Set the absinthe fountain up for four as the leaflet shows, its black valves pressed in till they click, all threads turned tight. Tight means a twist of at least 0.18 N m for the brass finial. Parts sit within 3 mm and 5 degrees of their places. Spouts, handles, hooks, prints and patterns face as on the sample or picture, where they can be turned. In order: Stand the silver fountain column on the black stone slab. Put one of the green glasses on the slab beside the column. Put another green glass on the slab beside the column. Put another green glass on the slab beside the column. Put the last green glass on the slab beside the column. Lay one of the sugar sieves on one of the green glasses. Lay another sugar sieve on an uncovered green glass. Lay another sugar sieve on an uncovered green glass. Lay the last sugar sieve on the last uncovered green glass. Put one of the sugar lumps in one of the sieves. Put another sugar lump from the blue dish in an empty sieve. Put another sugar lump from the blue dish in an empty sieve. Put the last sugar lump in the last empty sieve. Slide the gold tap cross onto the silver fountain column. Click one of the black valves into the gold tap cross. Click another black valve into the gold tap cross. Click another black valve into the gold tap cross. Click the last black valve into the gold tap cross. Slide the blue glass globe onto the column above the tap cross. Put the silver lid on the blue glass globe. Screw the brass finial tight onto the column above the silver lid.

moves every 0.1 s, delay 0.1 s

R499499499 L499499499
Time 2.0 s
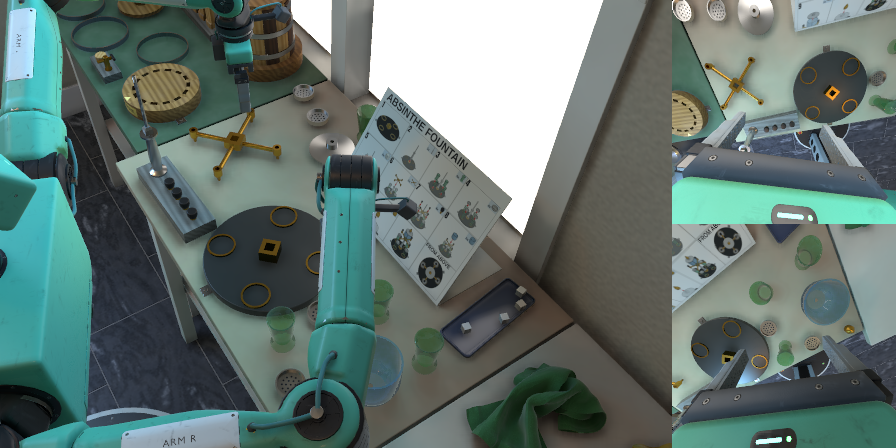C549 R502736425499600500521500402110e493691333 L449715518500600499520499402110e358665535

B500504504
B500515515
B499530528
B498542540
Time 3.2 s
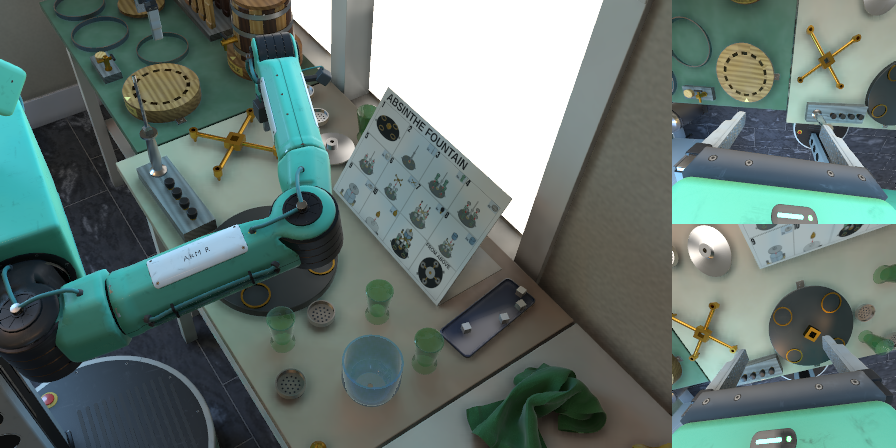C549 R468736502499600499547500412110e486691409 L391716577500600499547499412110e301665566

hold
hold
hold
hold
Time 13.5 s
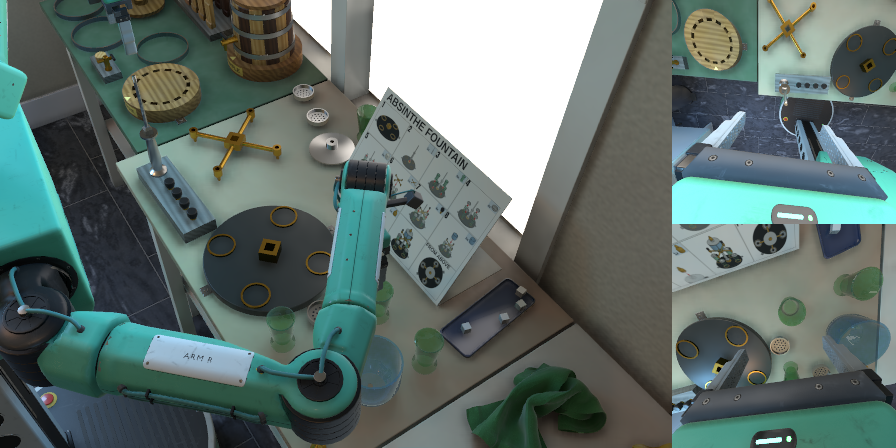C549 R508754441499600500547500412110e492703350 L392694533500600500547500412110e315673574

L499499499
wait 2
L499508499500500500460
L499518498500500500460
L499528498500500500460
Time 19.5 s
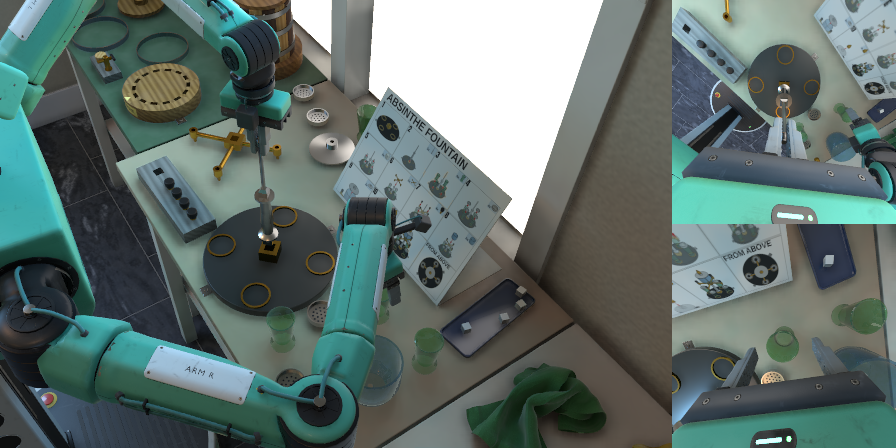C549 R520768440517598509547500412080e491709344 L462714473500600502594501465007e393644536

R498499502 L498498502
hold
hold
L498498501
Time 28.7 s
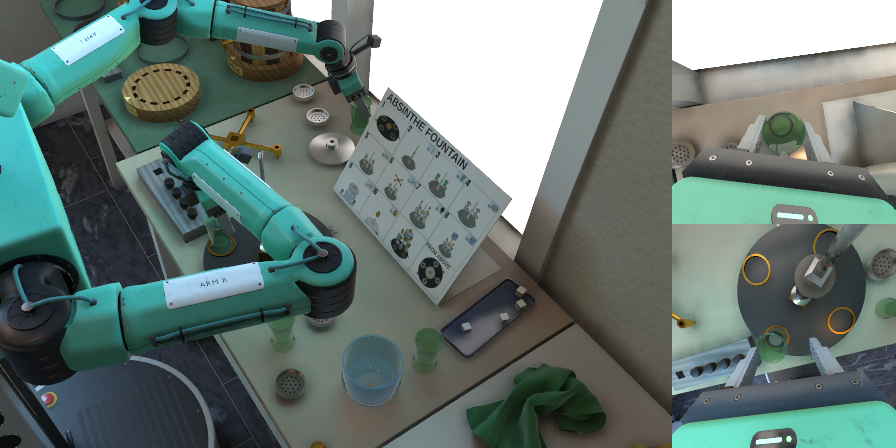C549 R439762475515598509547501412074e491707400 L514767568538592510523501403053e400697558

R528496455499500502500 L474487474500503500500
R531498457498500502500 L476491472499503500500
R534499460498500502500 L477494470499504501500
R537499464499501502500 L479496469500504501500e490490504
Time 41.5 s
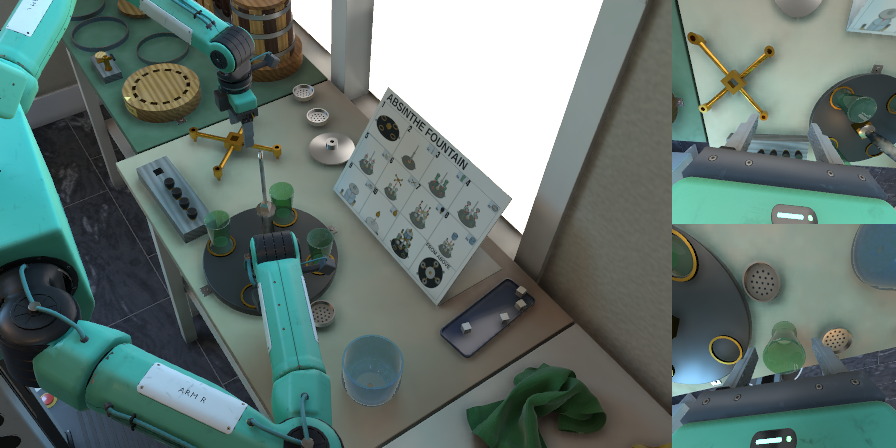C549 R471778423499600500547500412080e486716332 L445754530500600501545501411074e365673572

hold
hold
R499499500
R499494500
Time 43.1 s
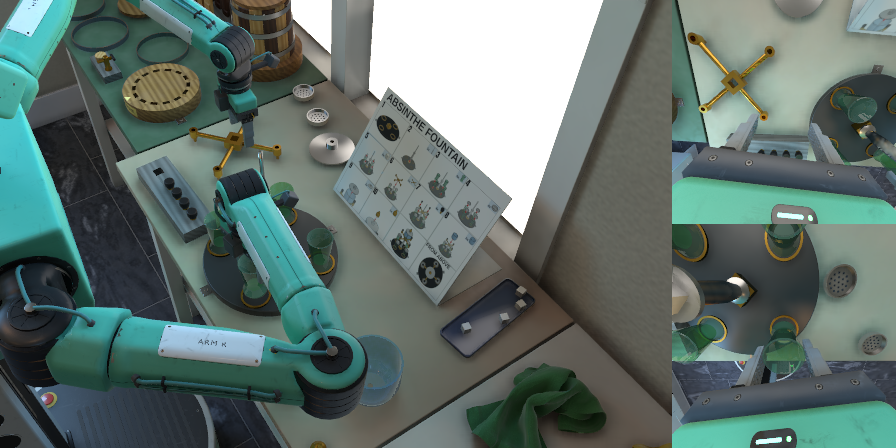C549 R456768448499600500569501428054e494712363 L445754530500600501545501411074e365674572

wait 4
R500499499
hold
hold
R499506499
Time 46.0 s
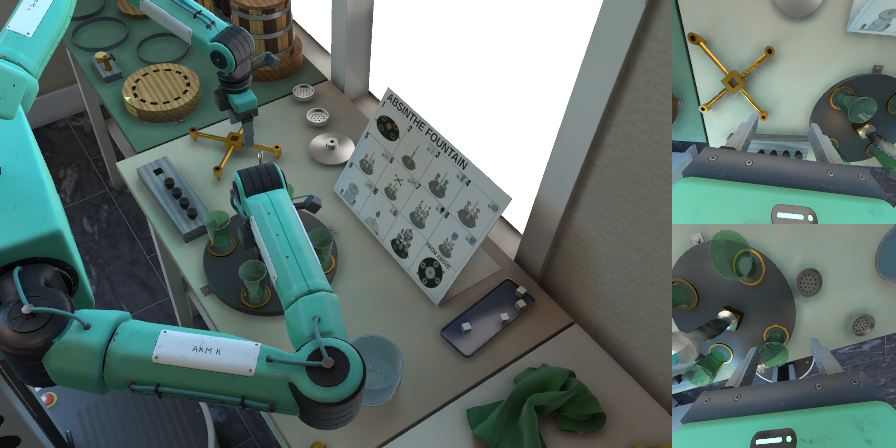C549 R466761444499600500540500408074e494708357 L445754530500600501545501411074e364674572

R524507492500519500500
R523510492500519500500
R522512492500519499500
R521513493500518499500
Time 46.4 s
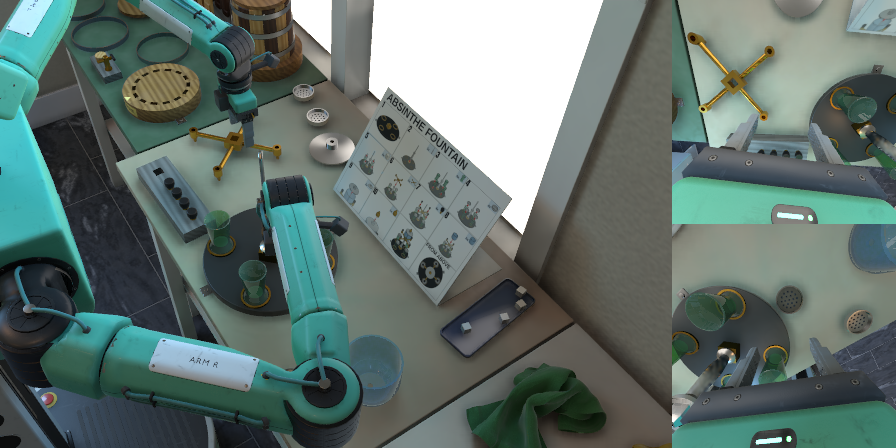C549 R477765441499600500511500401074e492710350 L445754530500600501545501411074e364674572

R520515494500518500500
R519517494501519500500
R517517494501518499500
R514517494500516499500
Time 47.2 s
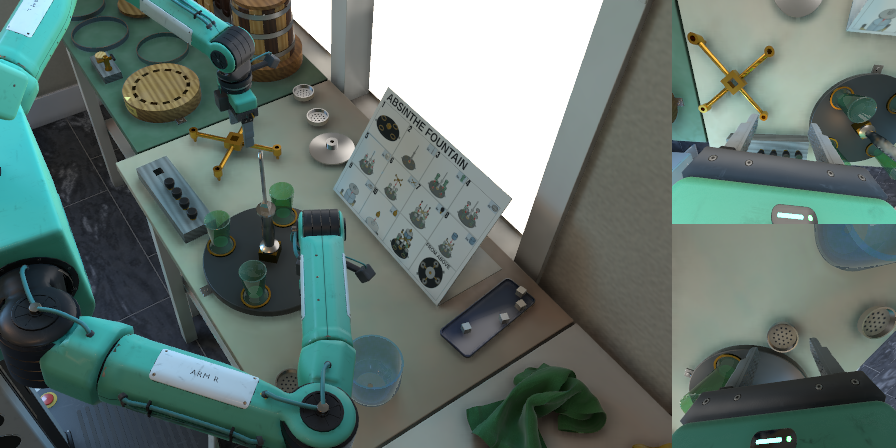C549 R490780437499600500469500405074e491717345 L445754530500600501545501411074e364674572

hold
R499499500
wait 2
R499507500500500500506e501499504
R499515501e501503505
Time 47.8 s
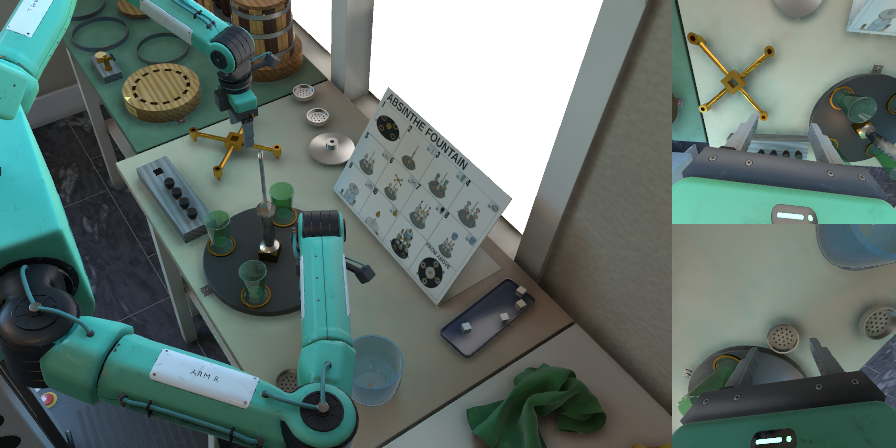C549 R490781437499600500470500405076e491717345 L445754530500600501545501411074e364674572

R499520501e500509504
R499522500
R500518500
R499512500
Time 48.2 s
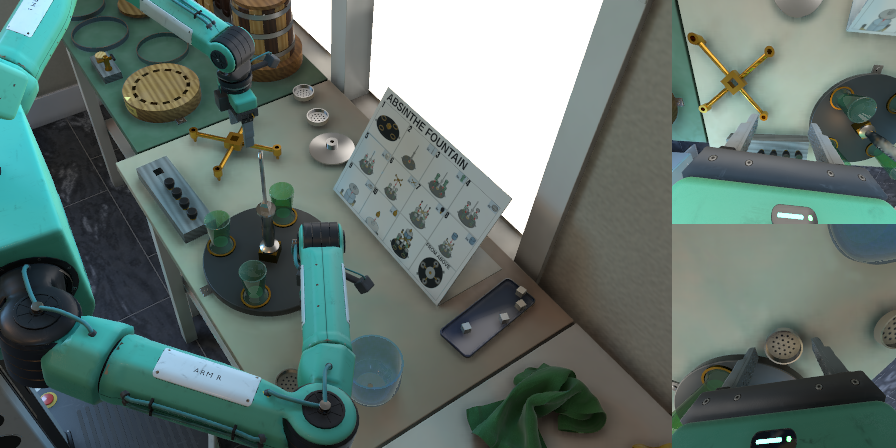C549 R490790438499600500470499405080e490720346 L445754530500600501545501411074e364674572

R499505499
hold
hold
R499499500
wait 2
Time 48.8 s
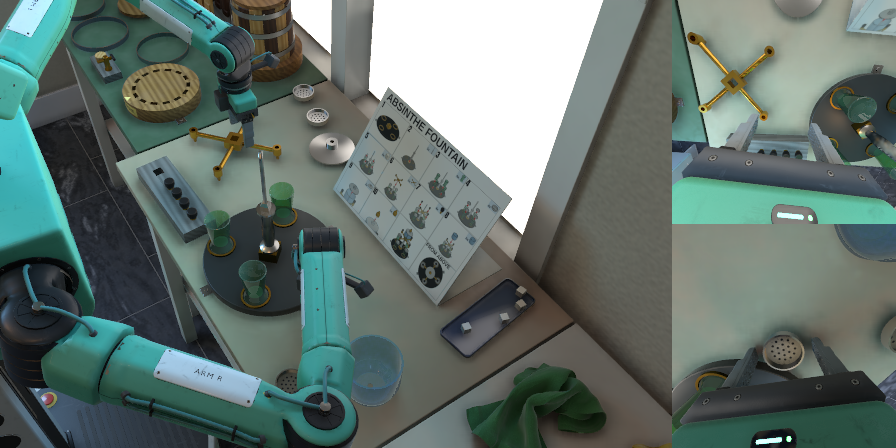C549 R490792438499600500470500405080e490722346 L445754530500600501545501411074e364674572

R499499500
hold
R499499500
hold
hold
R499499500500500500473 L499499499500500500506
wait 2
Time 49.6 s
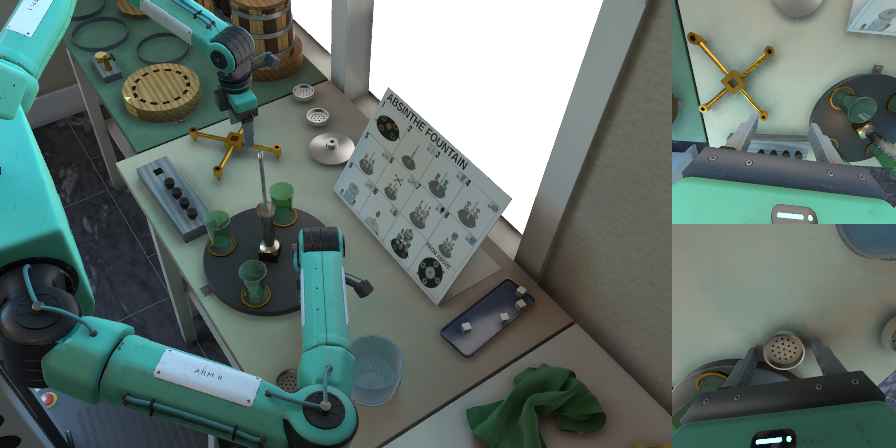C549 R490792438499600500470500405067e490722346 L445754530500600501545501411074e364674572

hold
R499496499 L501501505
R499491499 L505503514501498499500
R499483500500499500500 L509506526501496498500
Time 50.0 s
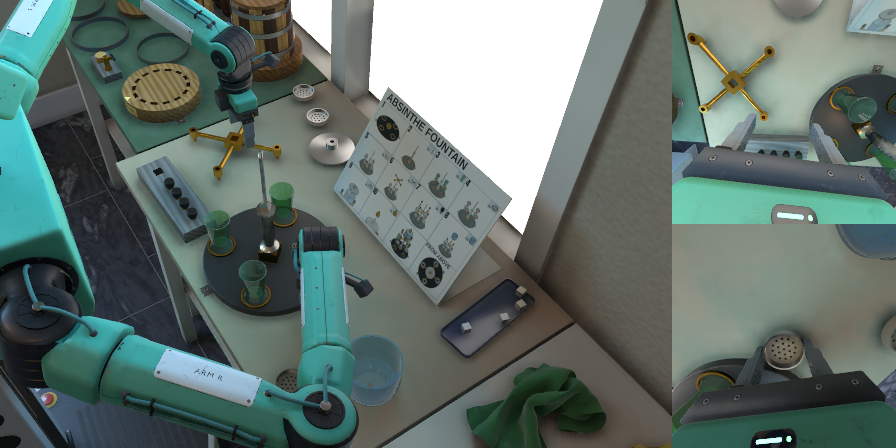C549 R490792438499600500470500405056e490722346 L445754531500600501545501411080e364674572

R498476500500498500500 L513510537501494498500e500508503
R495471501500498500500 L516512545502493497500e500508503
R492467502500498500500 L518512548503493497500e504510502
R488465502500497500500 L518512549503493497500e505512502
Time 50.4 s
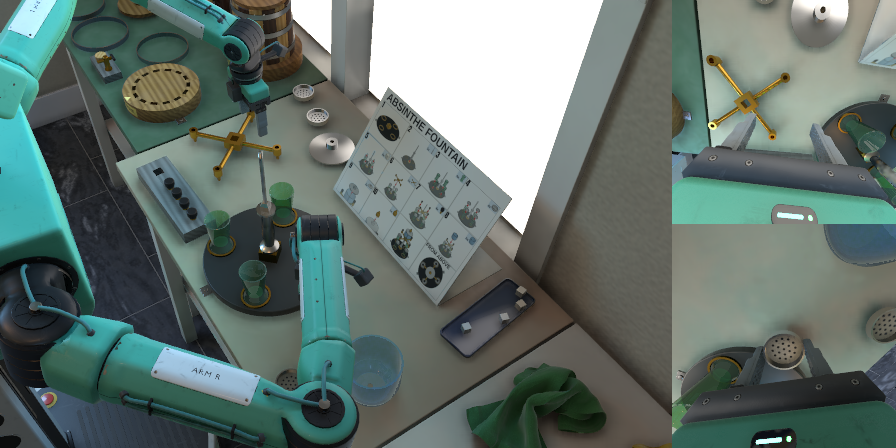C549 R489783438499600500472500404056e491717346 L451758546503600503552501415080e363677574

R486465503500497500500 L519512550503493497500e507512501
R482468504500497500500 L518512550503493497500e510513500
R478470506500497500500 L519512549503493496500e512513499
R473475507500497500500 L519512549503493496500e515514498
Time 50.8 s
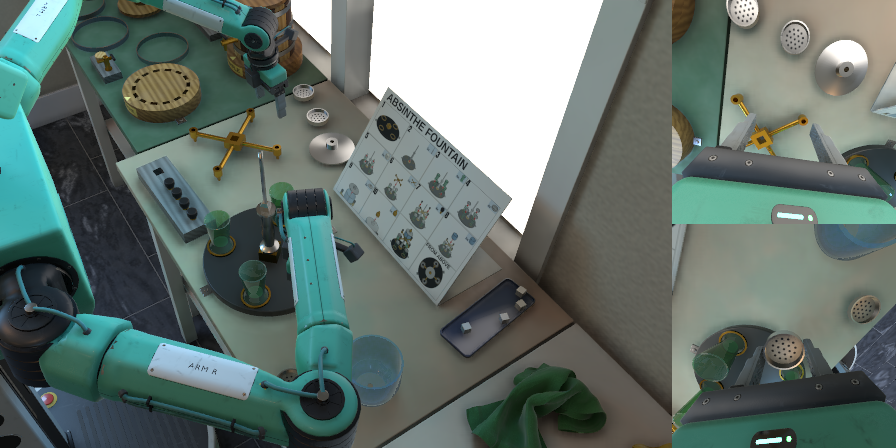C549 R484769440500600500475500403056e492711347 L458763565505600507560502420080e366682575

R469482509 L519512549503492496500e517515497
R467489509499498500500 L518513549503492496500e519516496
R465495509499497501500 L519513549503493497500
R466499509500497501500 L518513548503493497500
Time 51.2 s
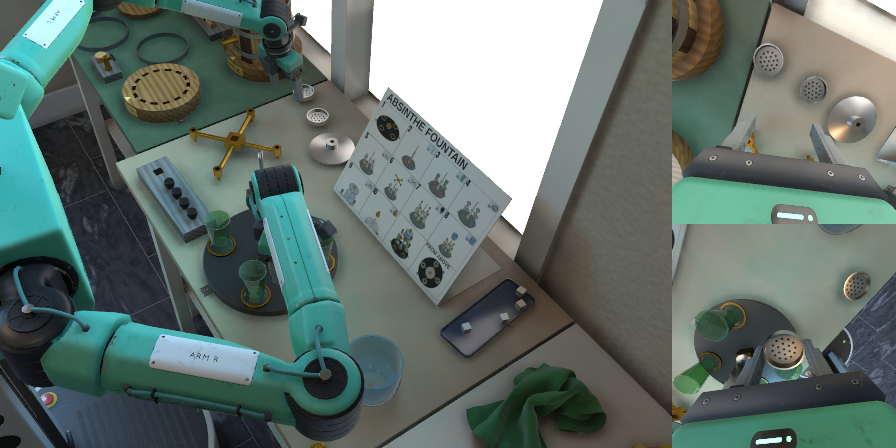C549 R470760444500600500480500402056e493707354 L467770590510599511570501429080e372688574

R471501508 L517514544502494497500
R479503505501499500500 L513515534502496498500
R487506503 L508516520
R493506500 L504512508
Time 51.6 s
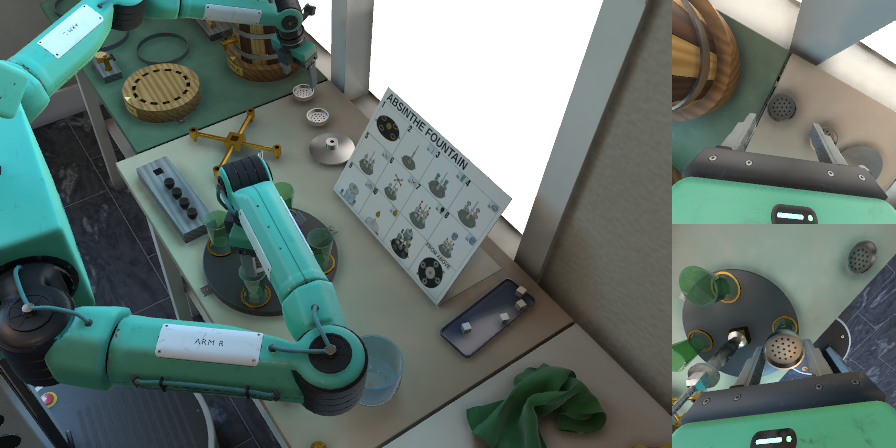C549 R458760447500600500483500402056e494708362 L475777609512598515576501435080e382698571

hold
L500499499
R499499499
hold
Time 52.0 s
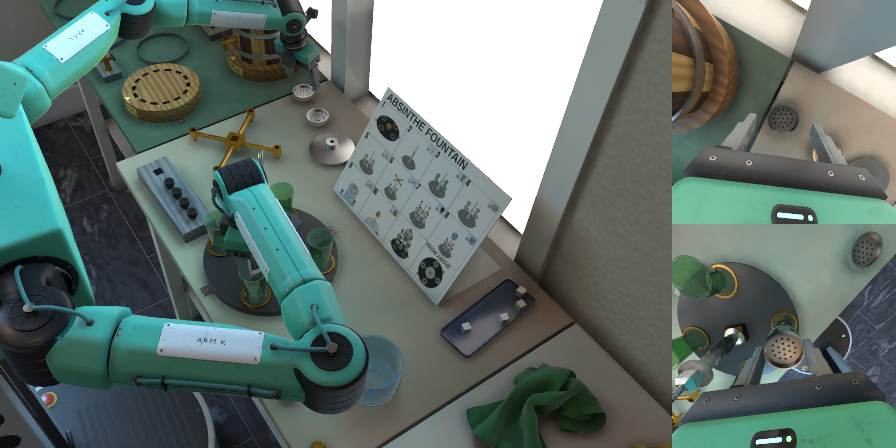C549 R456762447499600500483500401056e494709363 L476781612512598515576501435080e384702570

hold
hold
R500499499 L499498498
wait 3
R499505499 L499505499
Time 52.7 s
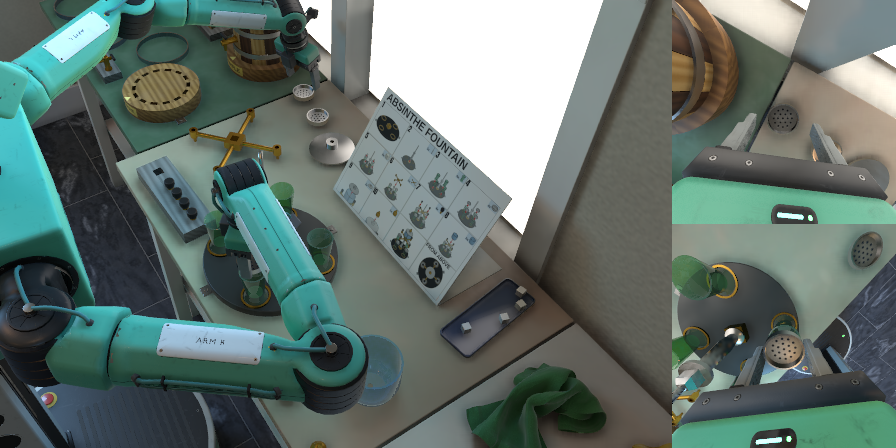C549 R456762447499600500483500401056e494709363 L476781612512598515576501435080e384701570

R499510499 L499513498
R499511499 L499519498e508510495
R500509499 L500520499
R500508499 L500515499
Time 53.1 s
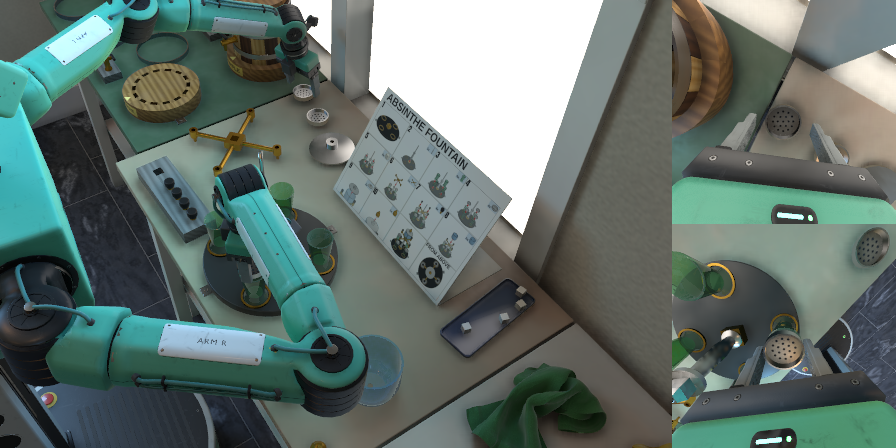C549 R456766447499600500483500401056e494711363 L476787612512598515576501435080e385704569

R499507499 L499511498
R499504499 L499504499
hold
hold
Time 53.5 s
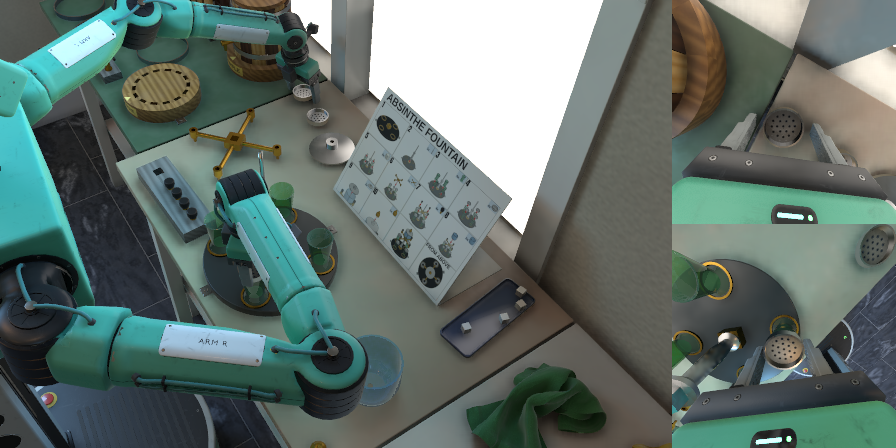C549 R456768447499600500483500401056e494712363 L476792611512598515576501435080e387707568

R499501499500500500518 L499499499500500500472
hold
hold
hold
R500498499 L499496498
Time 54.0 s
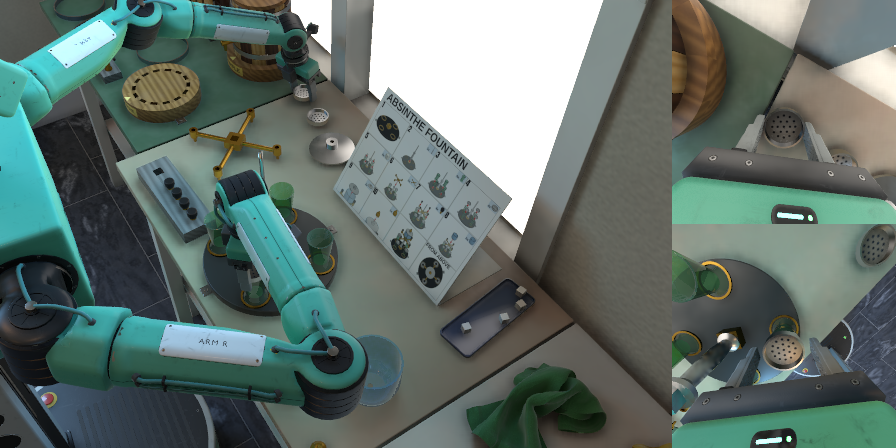C549 R456769447499600500483500401074e494713363 L476792612512598515576501435056e387707568

R500493499 L498488496500499499500
R499488499 L497479492
R498484499 L493475479500498500500
R499482498 L489476466500497500500
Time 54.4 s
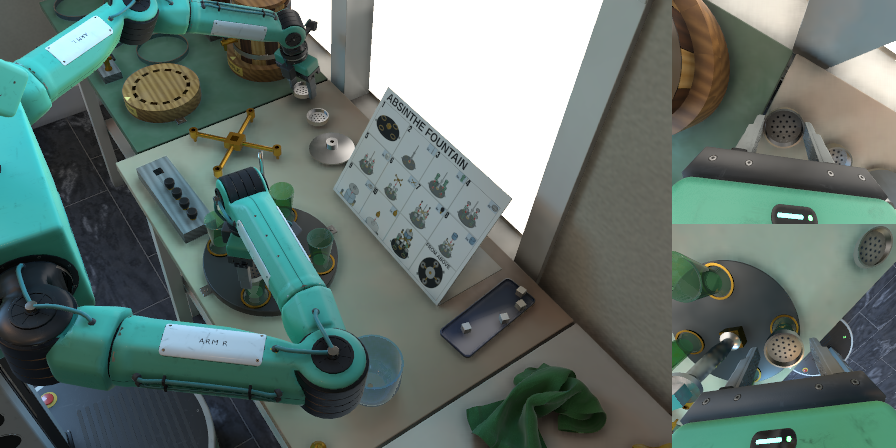C549 R456766447499600500483500401074e494711363 L476787610513598515577500436056e384704570

R502480491 L486478456500497500500
R506479483500499500500 L484481452500497501500
R509482476 L485482450499496501500
R511486471500499500500 L485483450499496500500
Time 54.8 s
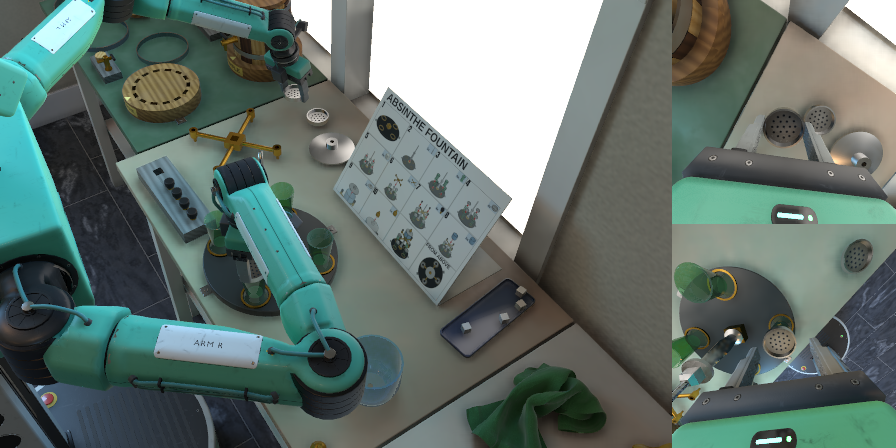C549 R457758444499600500483500401074e494707359 L470778593512598517579501439056e375693574

R512490468 L484484450500497500500
R512493467500499500500 L484484450500497501500
R512499467 L484485449499496501500
R512505468499499500500 L484486449499496500500
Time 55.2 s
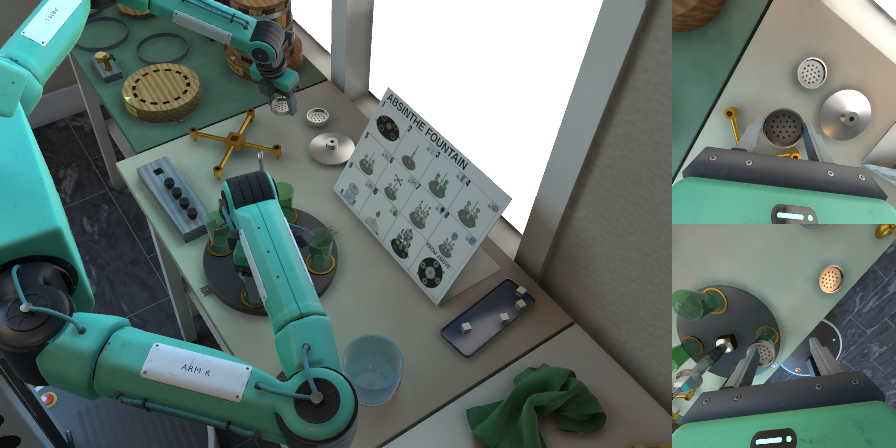C549 R462754433499600500485500401074e490705342 L464772574511598518582501443056e369686575

R512510469e486502465 L484487450500497500500
R511514470500499500500 L484488450500497501500e507487493
R510518473 L484488449499496501500e509486492
R510521474500499499500 L484488449499496500500e512487491
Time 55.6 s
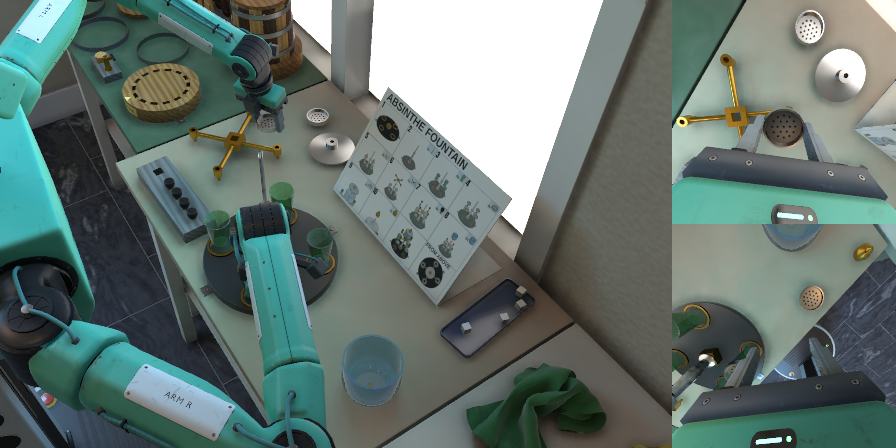C549 R469757417499600500486500401074e484707326 L457766550510598518586501448056e369681573

R509523476 L484490450500497500500
R508524477500499500500 L484491449500497500500
R508525478500498500500 L483492449500496501500
R508524479 L483492450499496501500
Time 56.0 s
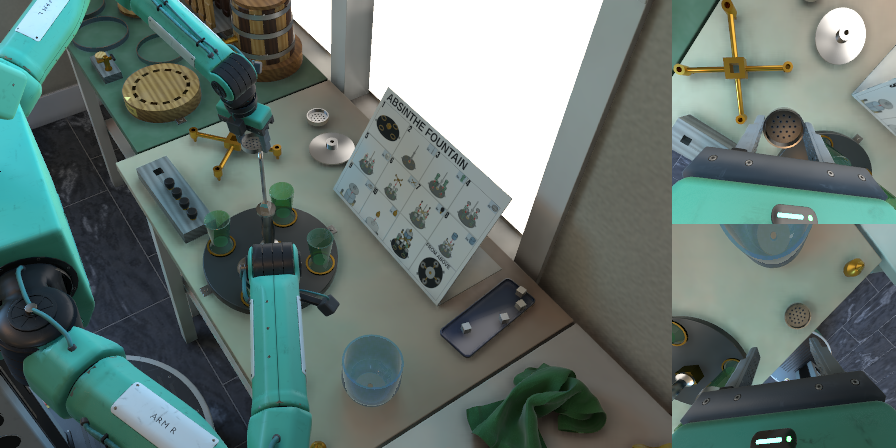C549 R473768407500600500488500401074e476710314 L450762527510598519588500453056e374675570

R506522483 L483493450499497500500e523488482
R504519489 L484494450500497500500
R502515494 L483495449500496500500
R500511498 L483496450499497500500
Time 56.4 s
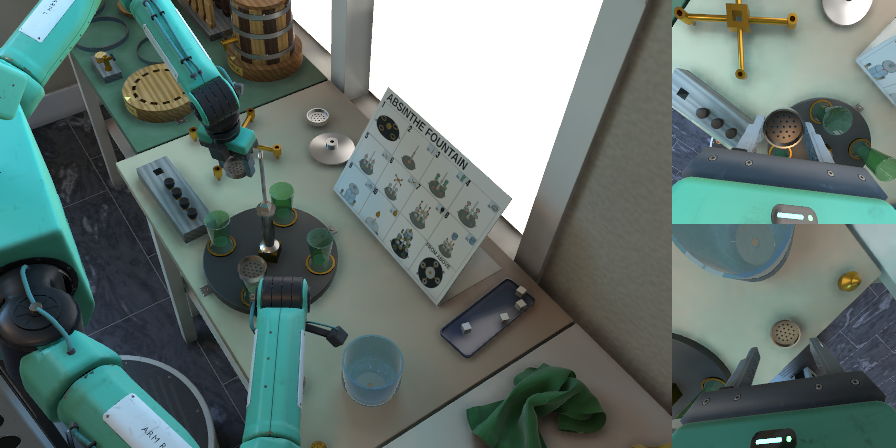C549 R476778399500600500489500401074e471713307 L443759505508598519591501458056e384670562

L484497453499498500500
R498500501 L485499457500498500500e528493473
L489506469e523498478
L493511482e516504487
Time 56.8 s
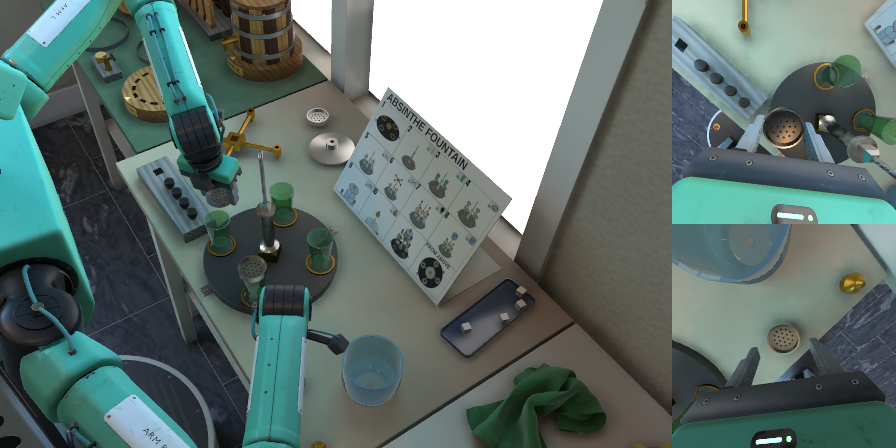C549 R477781399500600500489500401074e470714307 L437758484507598520593501462056e396666551

L496508493
L498502499
hold
hold
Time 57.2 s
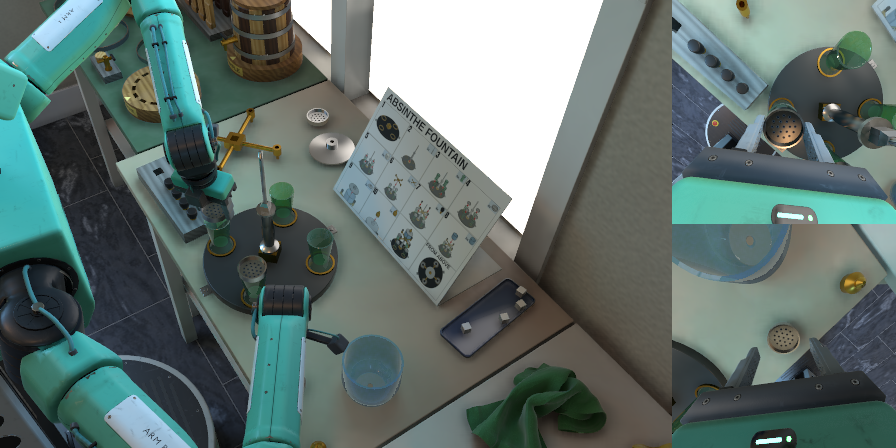C549 R477781399500600500489500401074e471714307 L435761479507598520593501462056e401667548

hold
hold
R499499501 L499500501
L498500502
hold
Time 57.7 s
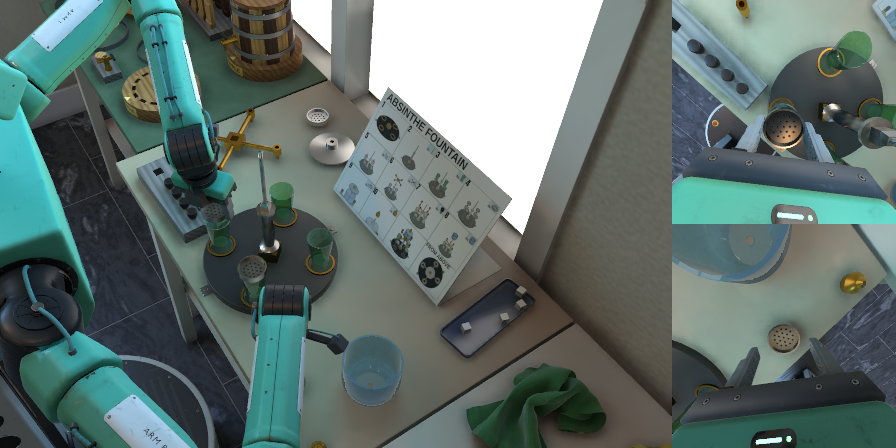C549 R477781399500600500489500401074e471714307 L435761479507598520593501462056e401667548

R498498501 L499499501
hold
R499499501
R499503500500500500506 L498502500
